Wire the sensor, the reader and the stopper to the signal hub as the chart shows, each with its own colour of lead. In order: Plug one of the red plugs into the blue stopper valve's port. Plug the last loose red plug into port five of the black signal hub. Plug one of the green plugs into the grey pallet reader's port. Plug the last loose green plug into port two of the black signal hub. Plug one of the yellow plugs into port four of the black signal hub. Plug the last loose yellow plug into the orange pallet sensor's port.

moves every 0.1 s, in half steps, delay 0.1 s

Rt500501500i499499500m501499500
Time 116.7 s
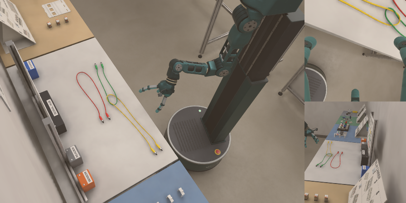C557 R526835470443582496464479591148t500416653i573542653m427542653e617790498

Rt500504500i494496501m506496501
Rt500523506i480488506m520488506
Rt500530507i480488505m520488505
Rt500530505i480488503m520488503
Rt500534499i479488501m521488501
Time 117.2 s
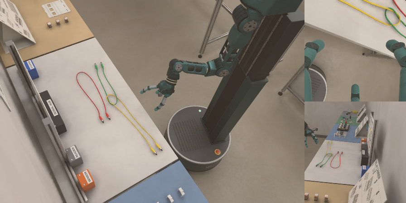C557 R526835470443582496464479591116t500435658i558533657m442533657e617790498

Rt500537494i480488500m520488500
Rt500536489i480488498m520488498
Rt500534484i481489496m519489496
Rt500531480i486492496m514492496
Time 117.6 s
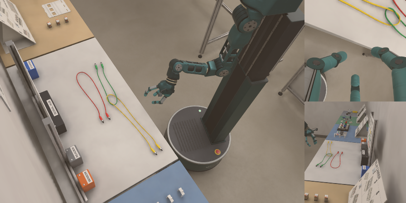C557 R526835470443582496464479591050t500479654i534520658m466520658e617790498

Rt500527477i490494496m510494496
Rt500522480i495497498m505497498
Rt500518482
Rt500515481
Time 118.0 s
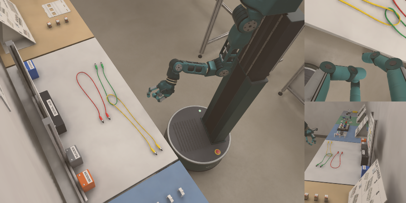C557 R526835470443582496464479591025t500518625i519511653m481511653e617790498

R524496499508494498500t500509484
R562492496520486498500t500504492
R584490494528478499500t500500496
R582490492528474499500t500499496
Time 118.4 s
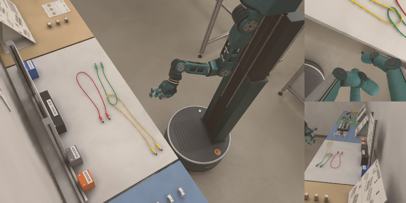C557 R531834469444583499459474588032t500529609i519511653m481511653e621790499

R566490493524470499500
R549492492518468500500t500500496
R537494491517466503500
R533496490515466503500
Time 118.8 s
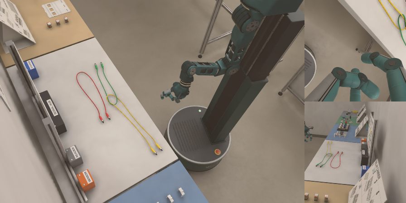C557 R546832468444583502443460571031t500529605i519511653m481511653e629790502

R531496490515466503500
R529496490513464504500
R525496491511462504500t500500501
R521496492511464504500t500500502
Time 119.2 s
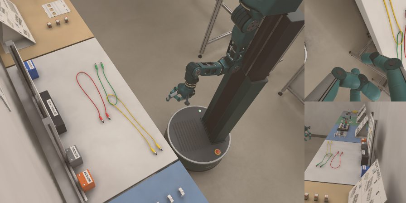C557 R552831466442581496429451550031t500529603i519511653m481511653e632789504

R515496491509464504500
R513496491507464507500t500500502
R511498492507464507500
R511498492507462507500
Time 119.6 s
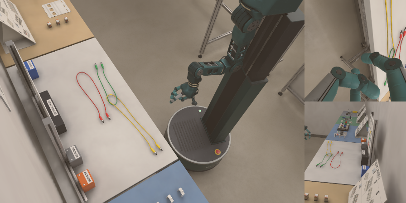C557 R556830463441579484420445524032t500529605i519511653m481511653e634789506

R508496490505462507500
R506496491505464507500
R506498491505464507500
R506498491505462507500
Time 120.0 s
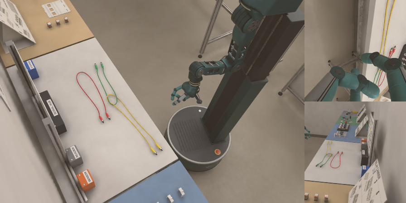C557 R558829461442577473420441502032t500529606i519511653m481511653e634788506

R505496493504462507500
R504496491504462507500
R502498491504464507500
R502498489502464508500
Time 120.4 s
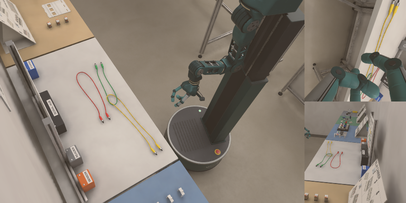C557 R559829459448575460425437479032t500529606i519511653m481511653e635788506

R500498490501462506500
R500498490501462506500
R498498490499462506500
R498498488499462506500
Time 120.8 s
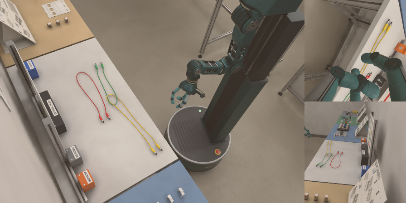C557 R560828456458573446439433457032t500529606i519511653m481511653e632789504

R496496489499462506500
R496496489499464506500
R496498489497464507500
R494498489497462507500
